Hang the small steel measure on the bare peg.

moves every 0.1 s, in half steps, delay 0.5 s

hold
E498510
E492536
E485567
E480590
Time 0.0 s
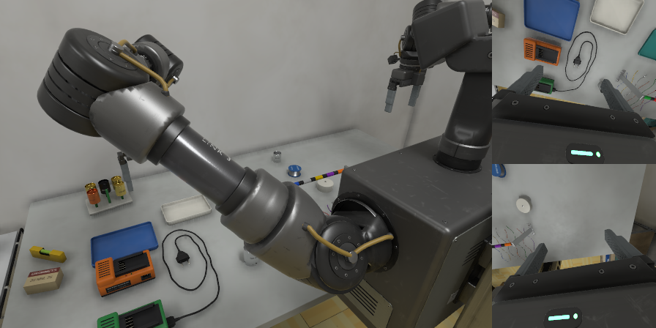C529 R628585492500600500587500549110e673511446 L444600404500600500587500549110e453524342

E479594
E484575
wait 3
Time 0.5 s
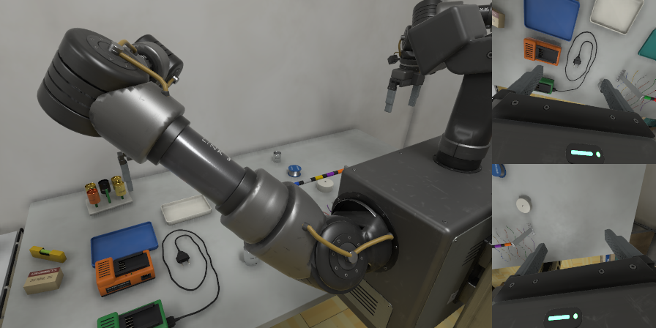C529 R628585492500600500587500549110e673511446 L444600404500600500587500549110e453524342

hold
hold
hold
hold
B501500503
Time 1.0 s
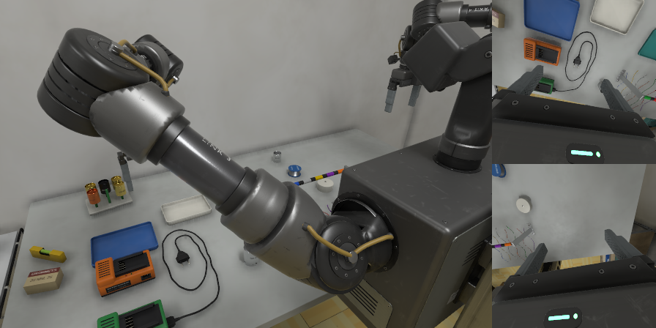C529 R628585492500600500587500549110e673511446 L444600404500600500587500549110e453524342

B505500514
B512500530
R494500501 L496502499 B518501547
R490500503 B523501559
R492500501 L494504498 B526502567
L497502497 B526502567
B526502566
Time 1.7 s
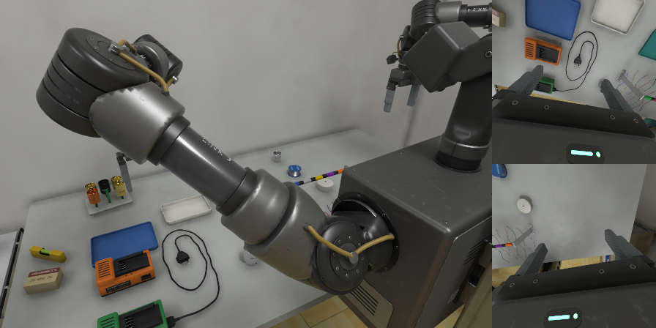C529 R622585495499600500585500552110e668511452 L441599399500600500585500552110e452524338

B524501559
B520501550
R501500502 L501500502 B514501536
B507500520
R507498500 L506496501
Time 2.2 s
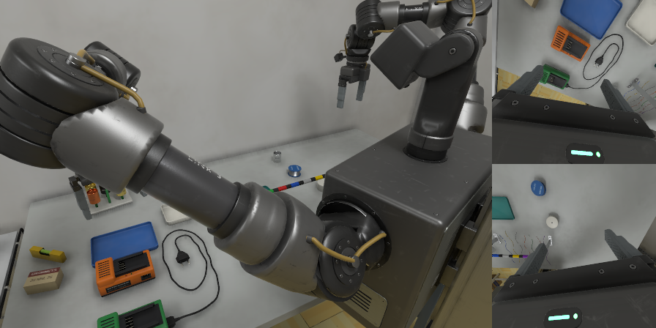C529 R581585508500600500572500569110e633511477 L426600375500600500572500569110e450524316

R511500498
R507500500 L504496502
hold
hold
hold
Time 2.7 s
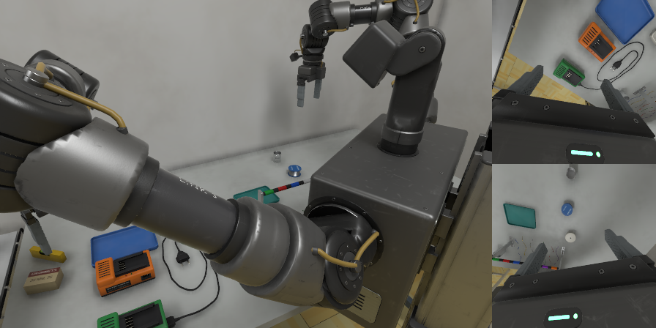C529 R555585511500600500562500578110e614511486 L419600359500600500562500579110e451524306

hold
hold
hold
hold
R498504501500500500460
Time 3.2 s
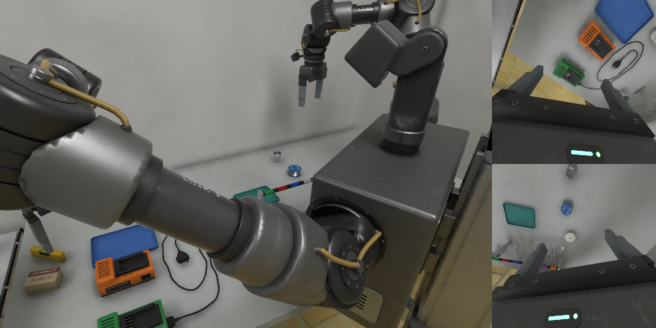C529 R556585511500600500562500578110e615511486 L419600360500600500562500578110e451524306

R491522508
R481546519
R470572531501500502500
R461588539
R457596541e459556554
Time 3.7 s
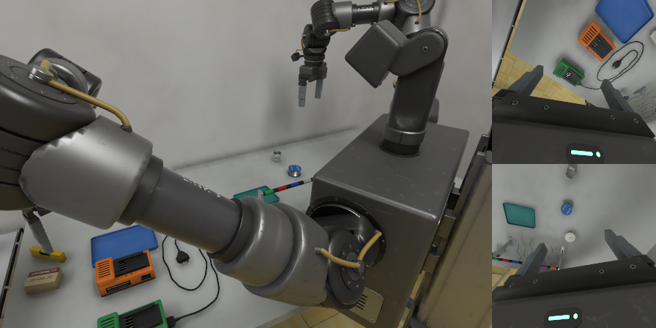C529 R556585511500600500562500578110e615511486 L420600360500600500562500578110e451524306

R456596539502500503500e458564557
R458598538e457564551
R459596540e452558540
R457598541502498503500
R456594539
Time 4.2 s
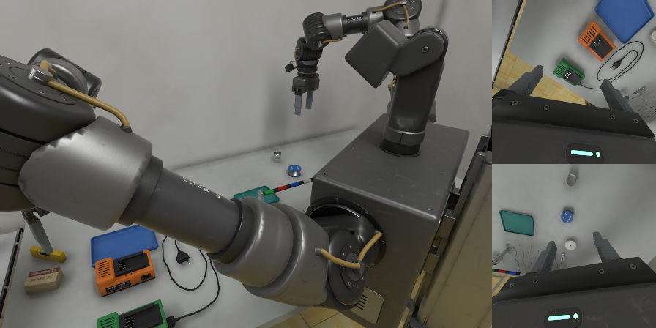C529 R550600518500600500562500578070e607520496 L420600360500600500562500578110e451524306

R464580532
R474562526504500502500
R485538517
R491522508
R495508503
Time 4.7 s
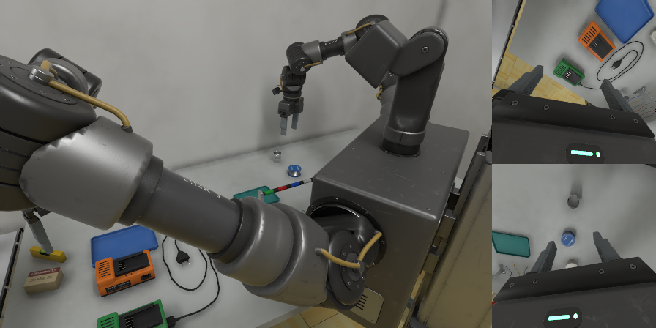C529 R539625527498600501562501579070e595535506 L420600359500600500562500578110e451524306

R497504502
hold
R500500500
hold
hold
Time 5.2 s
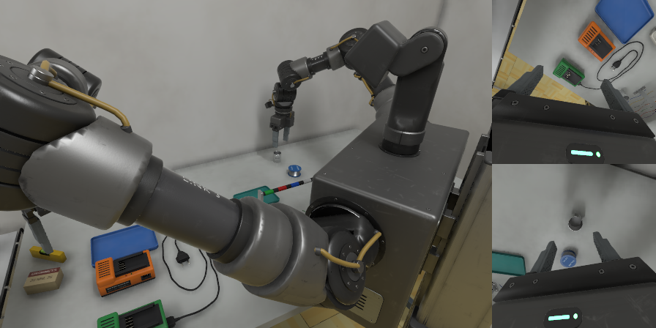C529 R534637532497600502562500579070e589540508 L420600360500600500562500578110e451524306

R497516507
R493532516
R493548519
R493554516
R494558509
R496554505
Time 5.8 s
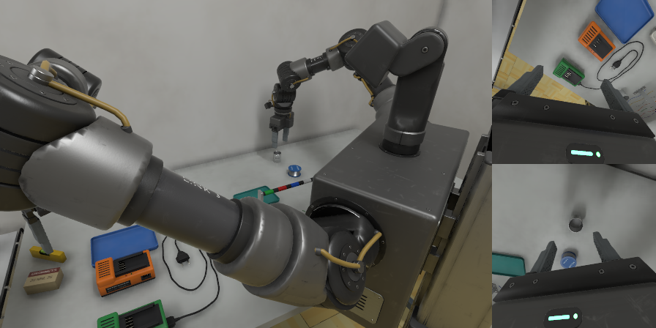C529 R534638533497600503562500579070e589541509 L420600359500600500562500578110e451524306

R498542501
R501526502
R499510503
R500502500
hold
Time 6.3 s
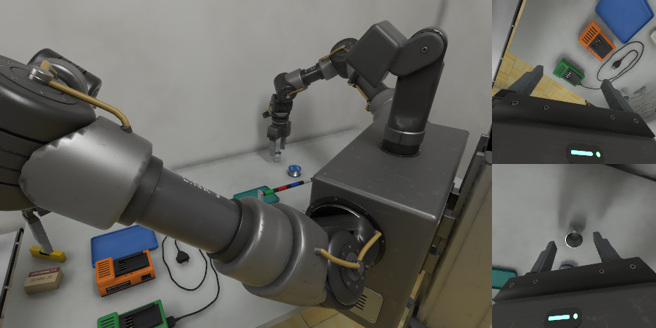C529 R532652536497600502562500579070e584549511 L420600359500600500562500578110e451524306

hold
R500500500
R500500500500500500460
R500500500500500500460
R500500500500500500460
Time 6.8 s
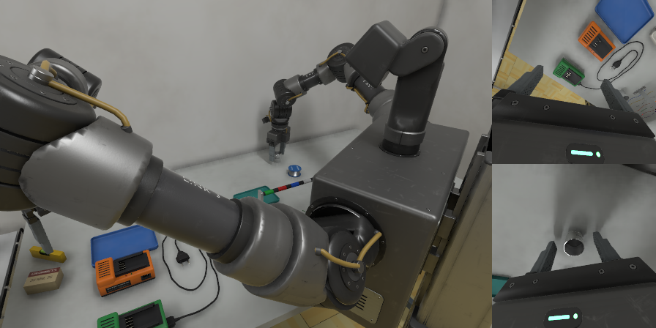C529 R532654536497600503562500579070e583552512 L420600359500600500562500578110e451524306

R500500500500500500460
R500500500500500500460
hold
R500498500499500503500 L501500502
R500494500499498503500 L505500504503502498500
R499486498497496507500 L512500511510504496500
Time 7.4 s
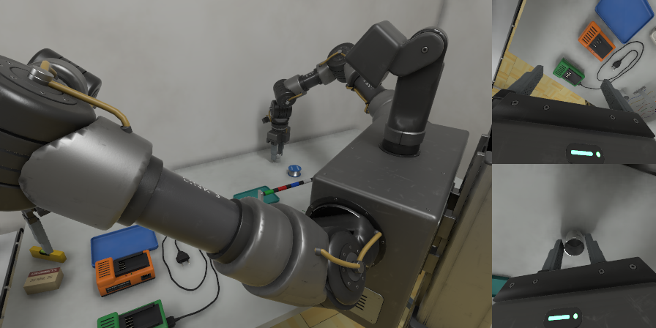C529 R532654536497600503562500579033e583552512 L420600359500600500562500578110e451524306

R496474493496492512500 L519498523517506494500
R489462483494488520500 L529498534524508490500
R486452474494484525500 L537498540531510485500
R481448462491482527500 L540500545535510485500
R477446453491482527500 L542498547537512484500
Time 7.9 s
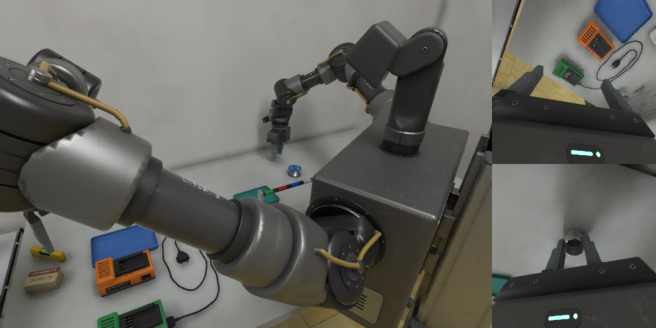C529 R532653536495600502561502580032e585551512 L421600361501600502563497578110e451525305

R471446443492484529500 L542498547537512484500e479560456
R467446433492484529500 L543498549537512484500
R467448426491484527500 L542498547535512485500
R465450423491482527500 L542496547535512485500
R465452418491484527500 L542496547537512484500
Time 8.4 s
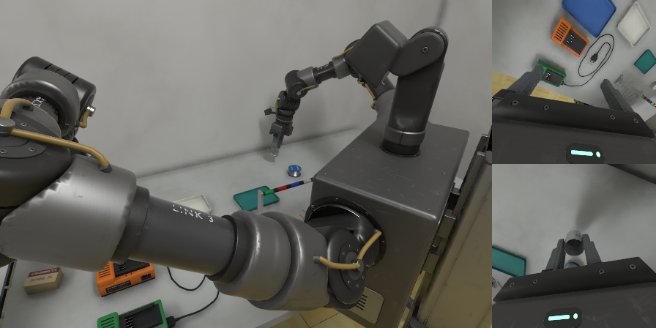C529 R527641528473596493546519587032e599548513 L430599372515594530568468566110e448533295

R464454416492484524500 L542496547537512484500
R463454415492484524500 L542496547537512484500
R464456414493484523500 L543494546537512484500e492546479
R466458415493486523500 L542494544537510484500
R466458415493486523500e500510504 L542494544537512484500
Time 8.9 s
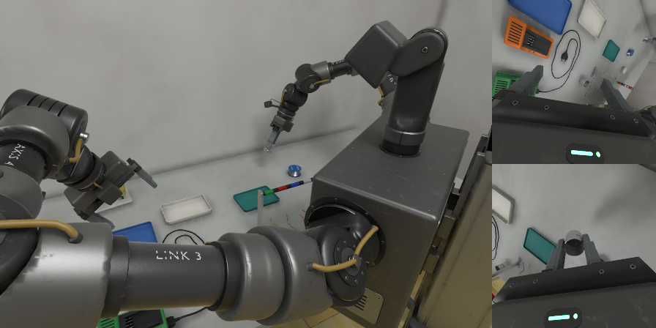C529 R519629511455587483529533590032e611547513 L440599383529580552568444548110e444547286

R466460415492486521500 L542494544537512484500
R464460414492486521500 L542494544539512483500
R464460414492488521500 L541494543537510484500
R465458411492488521500 L540492541537510484500
R466458413492486521500 L540490541537512484500
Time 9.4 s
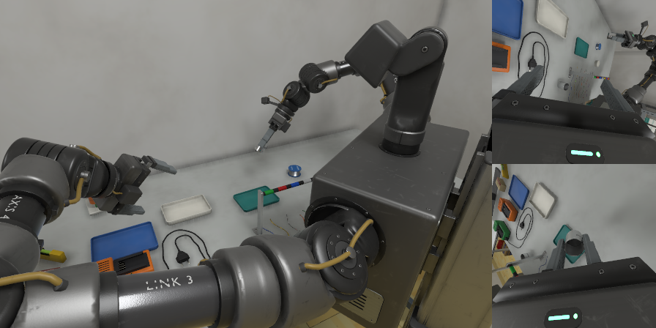C529 R510618490441576472510541590032e612548513 L450597394545557569563425521110e441559283

R466460413493486523500 L540490541539512483500
R466460415493486523500 L539492539537512484500
R467458414493486523500e457502499 L541490538537512484500e479542546
R467456414494486520500e452504499 L540490537537512484500
R467456414492486521500e448504497 L540490537537510484500
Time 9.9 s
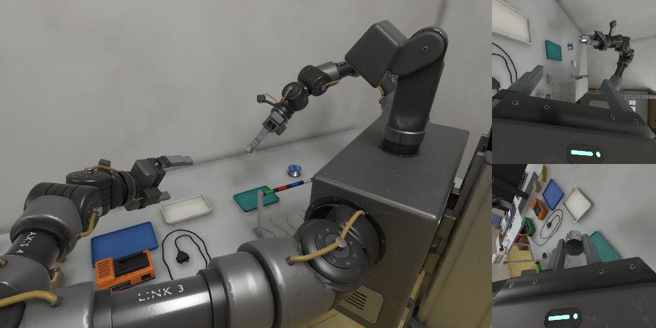C529 R501607465432561459490547588032e607547513 L462595406559524577551415487110e437570286

R467456414493486523500e445502495 L540488537537510484500
R468454416492486524500 L539488535535512485500
R473456423493486523500 L535488530532510487500
R479462437494488520500 L529490524528508487500
R485474457497492514500 L520492516520506490500
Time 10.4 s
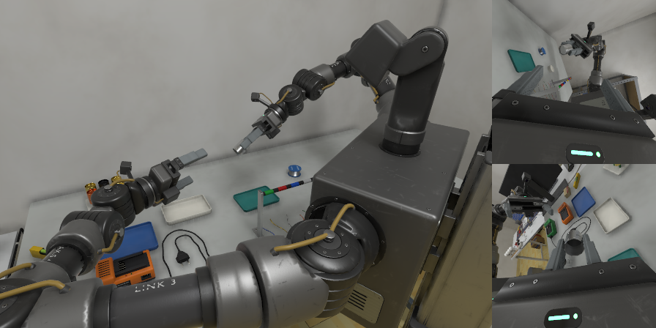C529 R493598446427547450473548583032e595547512 L471593414568494573538417459110e432581298

R491484475498496508500 L514496510513504494500
R496490486498498504500 L508496505
hold
R501498497
hold
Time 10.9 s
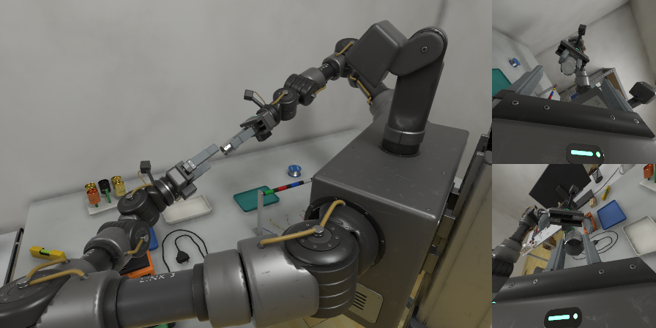C529 R486588429426532440457546577032e583547510 L478590421571469563525427437110e430594312

hold
hold
B500500498
L501500502 B500500492
B500500483
B500500474
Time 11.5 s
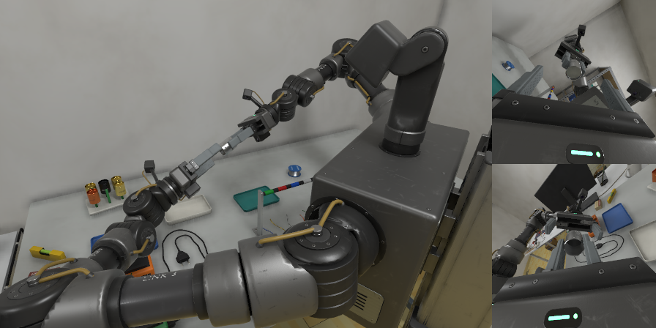C529 R486587427426530439455546577032e582547510 L479590421571467562524428434110e430595313

R502500503 B500500465
L503500501500502500500 B500500457
L503500500 B499500450
B499500443
R503498500 B500500437
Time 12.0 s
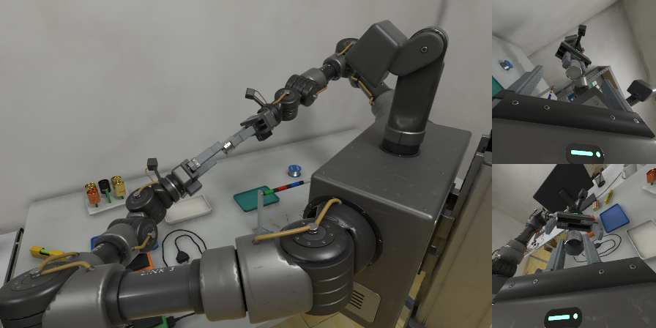C529 R489587431424530443459546579032e588547510 L482590426574467559521428433110e428595320

L501498501 B500500430
B499500426
B499500424
R501500498502500501500 B500500420
R501500498 L501500498 B500500416
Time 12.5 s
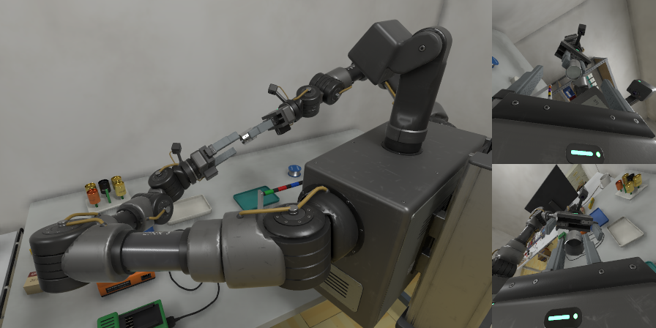C529 R504587447414530458475546585032e616547505 L496590443584467543507428431110e423595350

R502500501 B499500416
B499500417
B499500417
B500500418
B500500421
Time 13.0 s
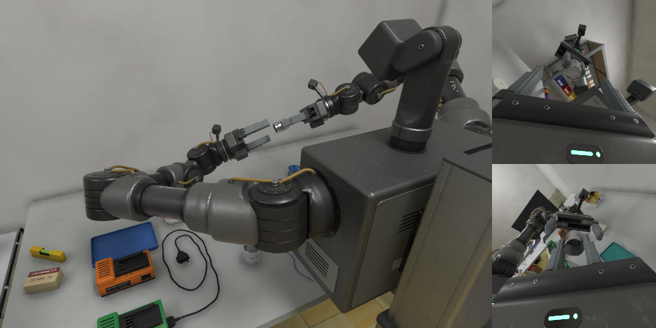C529 R531587465406530485500546589032e656547488 L523590463593467517487428431110e426595395

B499500424
B499500430
B500500436
B500500441
B499500448
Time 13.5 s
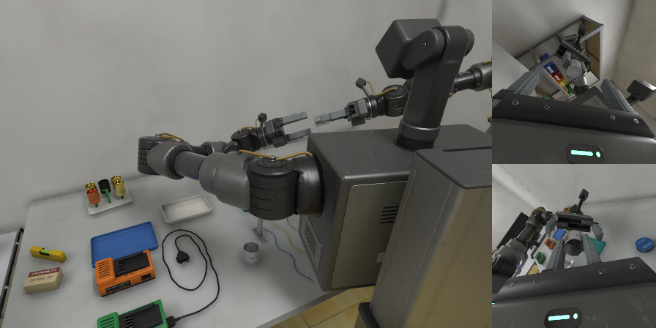C529 R564587474405530514527546585032e690547458 L556590475594467488467428439110e443595439

R498500500 L498500500 B499500456
B500500464
B500500473
L496500502 B500500481
R498500500 B500500490
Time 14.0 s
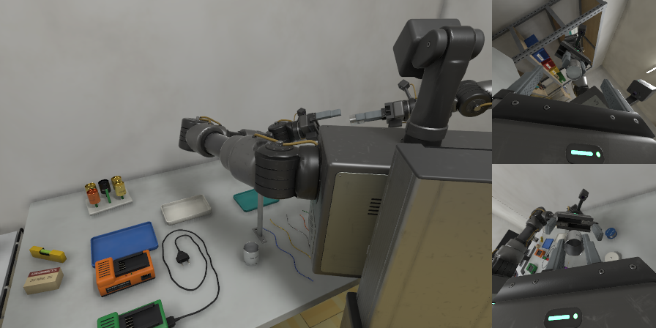C529 R590587474411530535546546576032e709547429 L582590477588467467454428448110e464595468

R496500501
L498500498
hold
hold
hold
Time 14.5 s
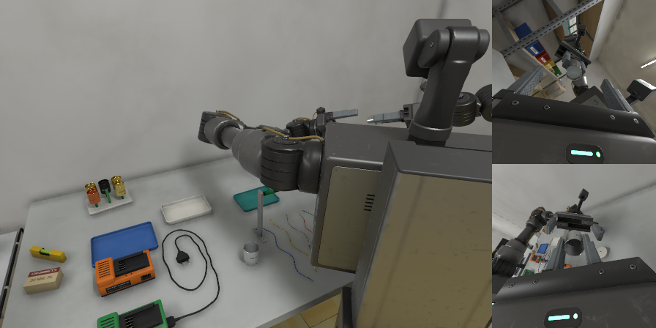C529 R601587472415530543553546572032e715547417 L593590476585467459449428452110e474595478

E502499
E518490
E548474
E582455
E607441
E616437
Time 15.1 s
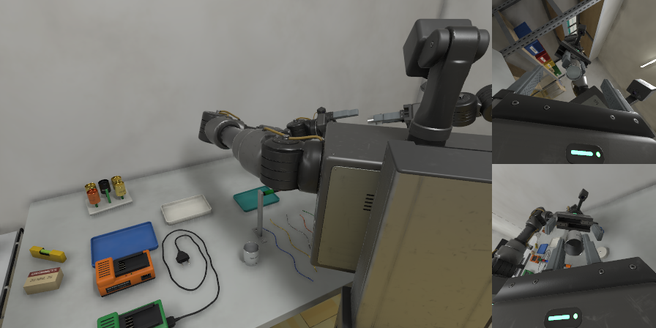C529 R600587472415530543553546572032e714547417 L592590476585467459449428452110e474595478

E606442
E577458
hold
hold
hold
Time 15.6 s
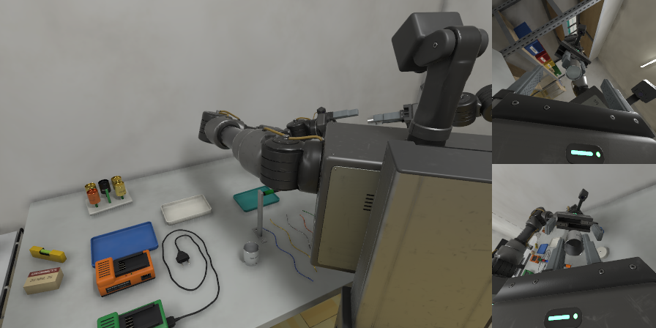C529 R600587472415530543553546572032e714547417 L592590476585467459449428452110e474595478

hold
hold
hold
hold
L520492489500500500460
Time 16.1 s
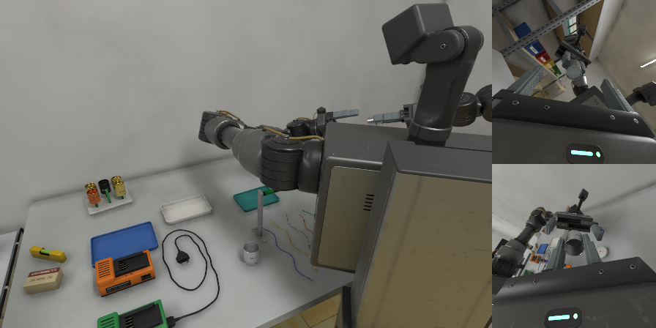C529 R600587472415530543553546572032e714547417 L592590476585467459449428452110e474595478

L540486479498498499460
L538488478498498499460
L523494488500500500460
L507496495500500500460
L501498498500500500460
L498500499500500500460
L500500500500500500460
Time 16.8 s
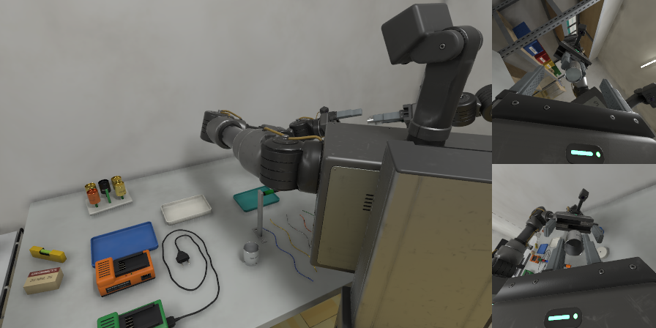C529 R600587472415530543553546572032e714547417 L597588474585466459449428453091e478596480

hold
hold
hold
R500500500500500500524
hold
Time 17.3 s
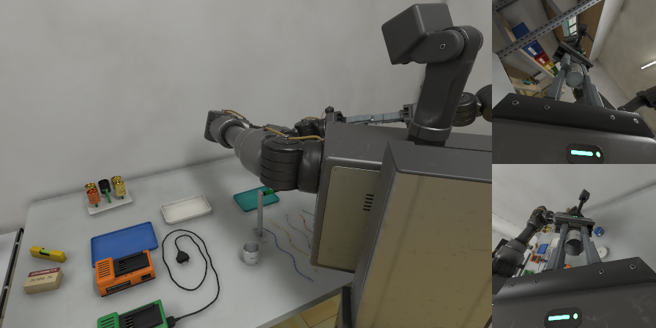C529 R600587472415530543553546572032e714547418 L599588472585466459449428453032e478595480

hold
hold
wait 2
R514494492 L488502500498498503500
R537486480 L469506501493492508500
R561478466e542482427 L444510500485486514500
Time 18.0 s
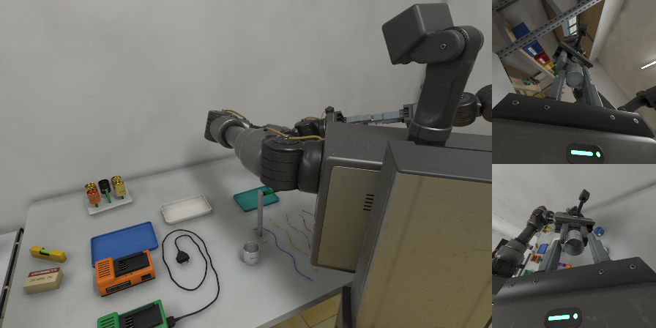C529 R600587472415530543552546572056e714547417 L599588473585466459449428453032e478595480

R575472458e549484408 L422514499479482520500
R570474462 L405516501477478524500
R551482472 L398518501477478524500e386466409
R531490486 L393518501475478523500
R513496494 L389520500475478523500
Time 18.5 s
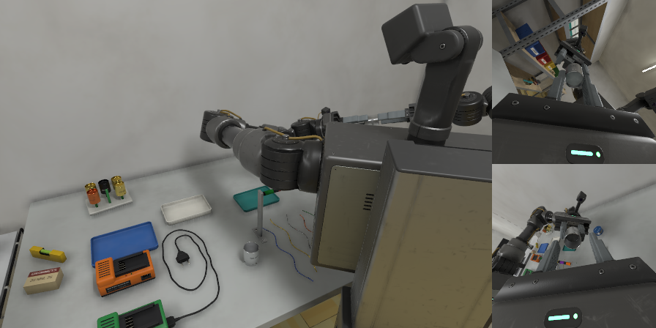C529 R609584468415530544553546572056e719546410 L591590473590470468457422455032e471594477

L386520501477478524500
L383520499477480524500
L386520497478480522500
L386520497478480522500
L384520497478480522500
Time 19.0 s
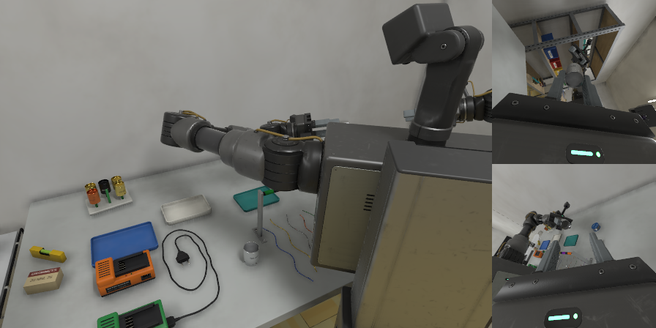C529 R618581463415529543552546572056e727546395 L568594473598483489480408466032e443587452

L382520496478480522500e473502367
L382520496478480522500e482502374
L381520498478480522500e491500388
L382520496478480522500e496496403
L382518496479482520500
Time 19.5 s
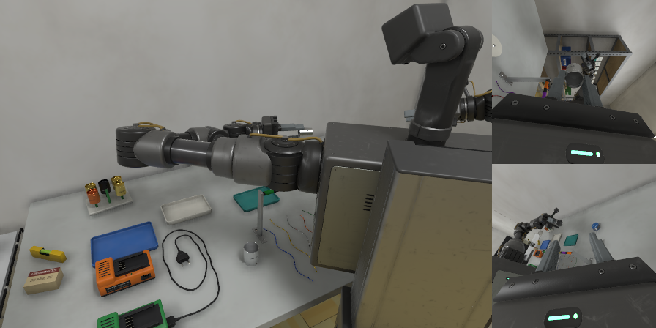C529 R618581463415530543552546572056e727546395 L539599473600502509504402483032e427584416

L382518496479482520500
L380522495478482522500
L380520495478480522500
L380520495478480522500
L380520495478480522500
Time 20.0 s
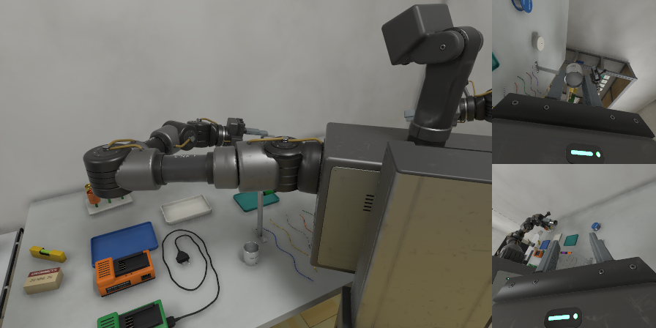C529 R618581463415530543552546572056e727546395 L509604471594523524523403504032e425584389

L380520495478480522500
L378520494478480522500
L378520494478480522500
L377520493475480523500
L377522493475480523500
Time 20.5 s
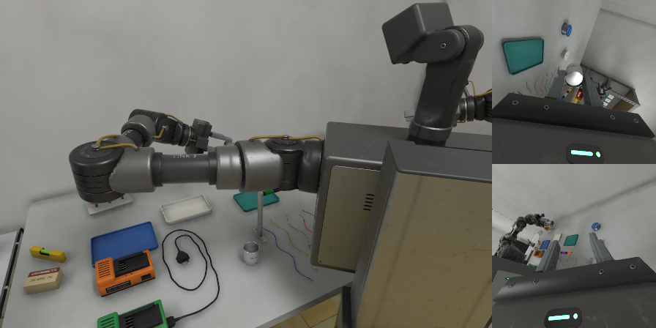C529 R618581463415530543552546572056e727546396 L479609470583544533537411527032e427574378

L377522493476478525500
L379522493476478525500
L379522493476478525500
L384522493474478524500
L388522493474478524500
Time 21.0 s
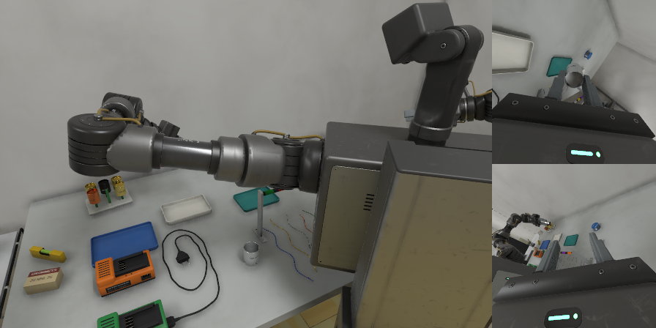C529 R618581463415530543552546572056e727546396 L446615467565567535546428553032e429558380

L394522492476478525500
L397522491476476525500
L401520491476476525500
L408520491474478524500
L414520492474478524500
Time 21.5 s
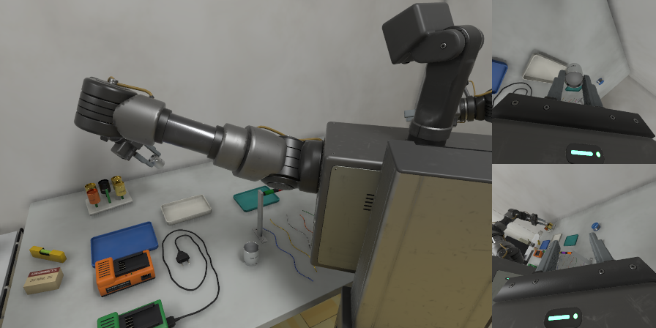C529 R618581463415530543553546572056e727546395 L419619465545584530546449573032e432546394

L422520492476478525500
L426520492476478525500
L441516491477480524500
L456514493482482520500
L470510496488488514500
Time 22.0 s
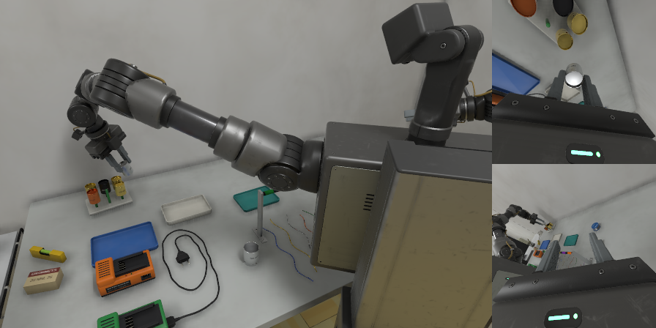C529 R618581463415530543553546572056e727546395 L396623462521596517538476589032e434544411

L483508497493492508500
L492504498495496504500
L497502498
hold
hold
